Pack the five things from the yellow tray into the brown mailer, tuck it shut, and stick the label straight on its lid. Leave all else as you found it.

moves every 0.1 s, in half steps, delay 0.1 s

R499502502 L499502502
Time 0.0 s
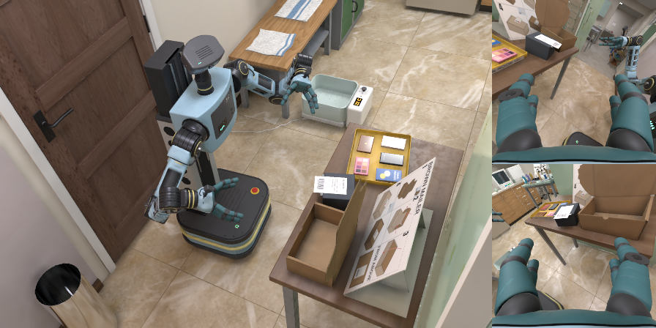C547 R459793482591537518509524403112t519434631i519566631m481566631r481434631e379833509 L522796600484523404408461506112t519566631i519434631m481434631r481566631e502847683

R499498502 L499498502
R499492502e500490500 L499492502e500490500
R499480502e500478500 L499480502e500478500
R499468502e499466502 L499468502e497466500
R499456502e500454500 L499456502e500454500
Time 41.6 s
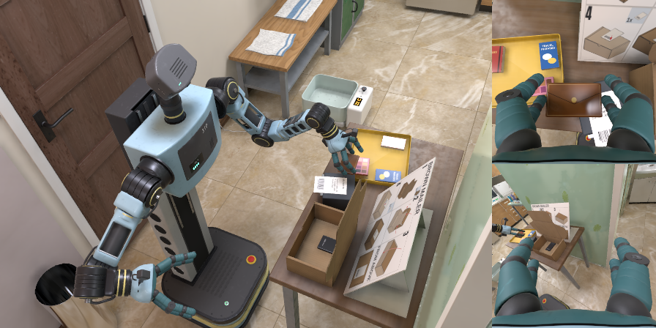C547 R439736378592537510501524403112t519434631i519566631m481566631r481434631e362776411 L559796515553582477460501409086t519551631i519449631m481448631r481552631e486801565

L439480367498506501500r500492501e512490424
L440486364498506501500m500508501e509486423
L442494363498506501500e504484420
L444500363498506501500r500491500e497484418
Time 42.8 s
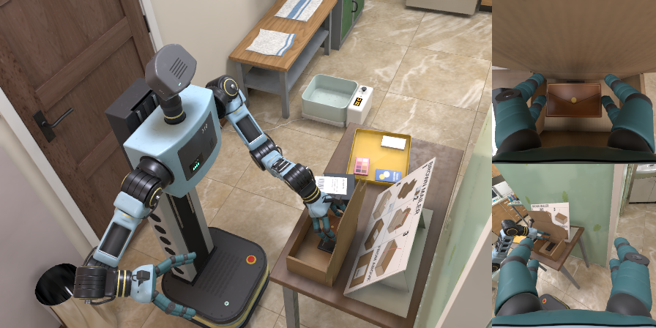C547 R439736377592537510501524403112t519434631i519566631m481566631r481434631e362776411 L538801455551582474454501411086t519551631i519449631m481448631r481552631e485794532

hold
L499502503
hold
Lr500490502
Lm500511502
L499500504
Lr500489501
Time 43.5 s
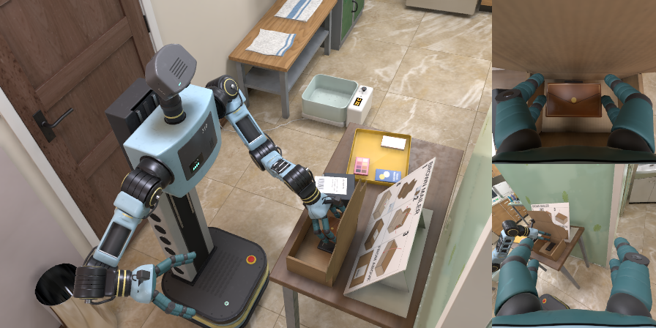C547 R439736378592537510501524403112t519434631i519566631m481566631r481434631e362776411 L538802455551582473453500412086t519551631i519449631m481448631r481552631e485794532

Lm500511501
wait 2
L499530503r500488501
L499560503
L499580503
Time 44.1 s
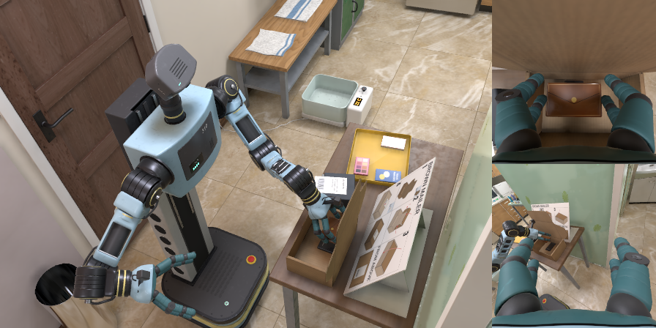C547 R439736378592537510501524403112t519434631i519566631m481566631r481434631e362776411 L538805455551582473453500412086t519551631i519449631m481448631r481552631e484795533

L499584503
L499578503m500512500
L499570504
L499558503
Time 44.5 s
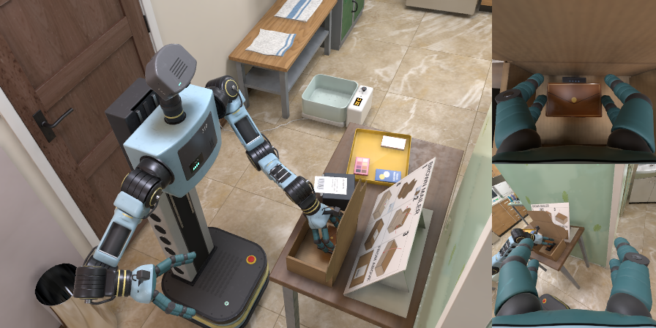C547 R439736378592537510501524403112t519434631i519566631m481566631r481434631e362776411 L538817455551582473453500412086t519551631i519449631m481448631r481552631e481797535

L499546503r500487500
L499528503
hold
L499506503
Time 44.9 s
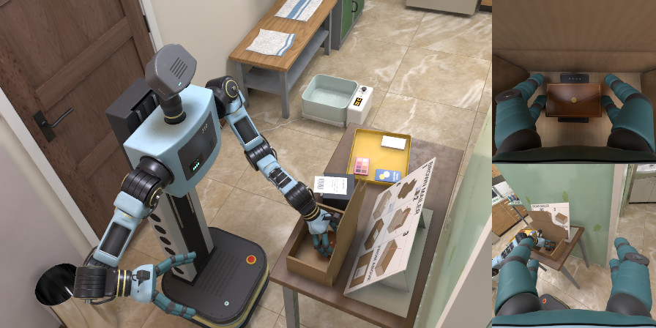C547 R439736378592537510501524403112t519434631i519566631m481566631r481434631e362776411 L538824455551582473453500412086t519551631i519449631m481448631r481551631e479799537

Lr500487501
Lm500513501
hold
Lt500504501i500497500m500498501r500502501
Lm500499501r500501501
Lt500505501i500497500m500500501
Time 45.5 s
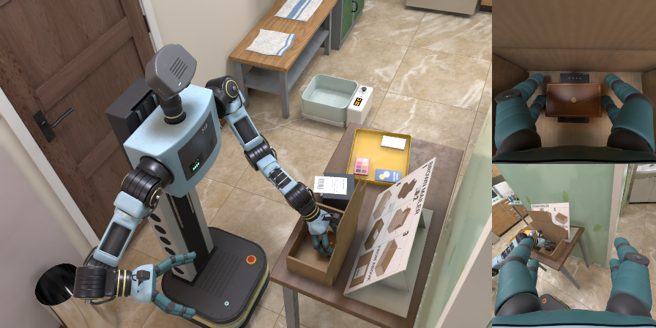C547 R439736378592537510501524403112t519434631i519566631m481566631r481434631e362776411 L538824455551582473453500412089t519553631i519448631m481447631r481553631e479799537

Lt500506500i500497500m500500501r500501501
Lt500506499i500497500m500497500r500503500
Li500497500m500496500r500504500
Lt500502500i500497500m500495500r500505500
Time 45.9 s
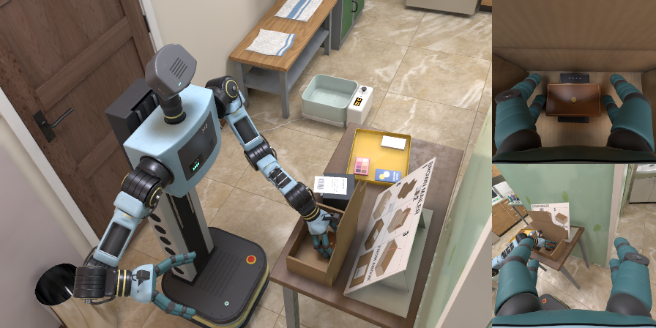C547 R439736378592537510501524403112t519434631i519566631m481566631r481434631e362776411 L538824455551582473453500412100t519560631i519445632m481445632r481555632e479799537

Li500497500
Li500497499m500496499r500504499
Li500497500r500503499
Li500497500
hold
Lm500499500r500501500
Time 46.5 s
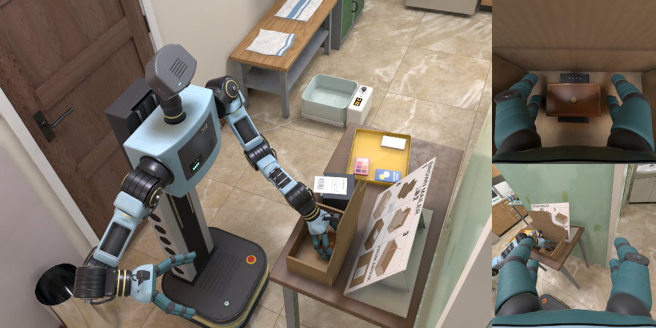C547 R439736378592537510501524403112t519434631i519566631m481566631r481434631e362776411 L538824455551582473453500412107t519562631i519439631m481439631r481561631e479799537

hold
L499498503i500499500
L497476503e510494499
L496450506
L494424513
L493410523
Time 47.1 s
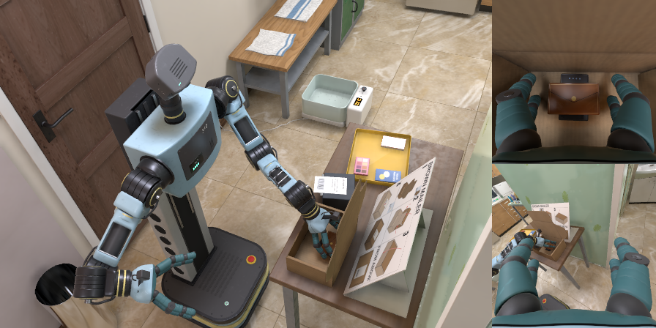C547 R439736378592537510501524403112t519434631i519566631m481566631r481434631e362776411 L538819456551582473453500412108t519562631i519438631m481438631r481562631e481798537

L496402544
L501404565501498502500
L511416592e523502535
L518430614501496502500e525506548
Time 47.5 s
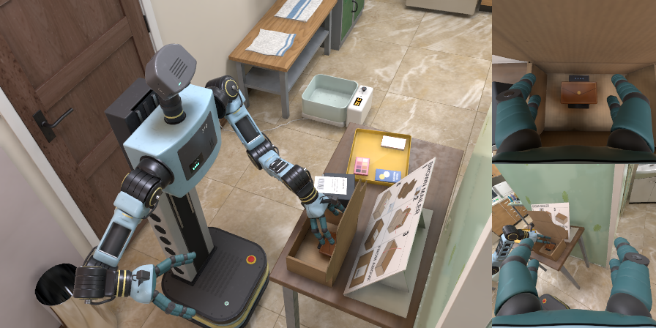C547 R439736378592537511501524403112t519434631i519566631m481566631r481434631e362776411 L537805461551582473453500412108t519562631i519438631m481438631r481562631e482798538

L527442628502496499500
L535452636502494499500
L540460639502492499500
L545470641502492499500
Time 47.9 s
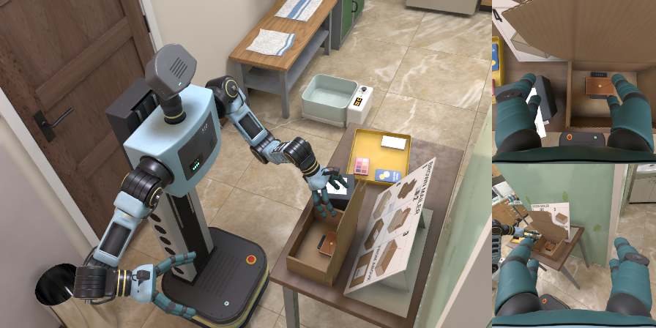C547 R439736378592537511501524403112t519434631i519566631m481566631r481434631e362776411 L542794483551582474455499411108t519562631i519438631m481438631r481562631e486800549

L551478641502492499500e514504571
L557490641503490501500e511502575
L562500637502490499500e507500574
L567512633502488499500e499502570
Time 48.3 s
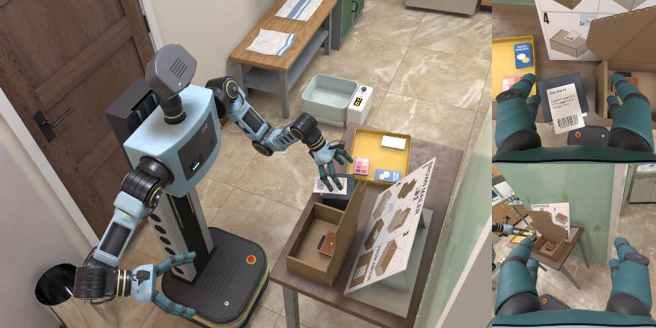C547 R439736378592537511501524403112t519434631i519566631m481566631r481434631e362776411 L549790503552582475458499409108t519562631i519438631m481438631r481562631e487801558

L570526628502488499500e493502566
L572540623502486499500e487502562
L573558614500486500500
L573572606500486500500
